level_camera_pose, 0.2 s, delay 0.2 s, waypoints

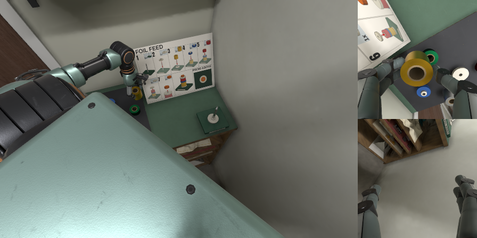R 217 794 -93, 21 52 83, 37 -82 42, 126, tips 0 -75 146, 12 74 147, -12 74 147. L -213 677 527, 0 100 1, -24 1 -97, 45, tips 0 31 145, 12 -29 146, -12 -32 147. Base. Head 39 61. Camera 822, 0 88 48, 100 0 0
R554699227521552583537418542126t500500500i500500500m500500500 L447669382500600501476501403045t500500500i500500500m500500500 B500500500 E500500

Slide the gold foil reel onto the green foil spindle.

R554699227521551583537417542126 L468665369500600500476500403031t500487497i500510498m500511498 B500500499
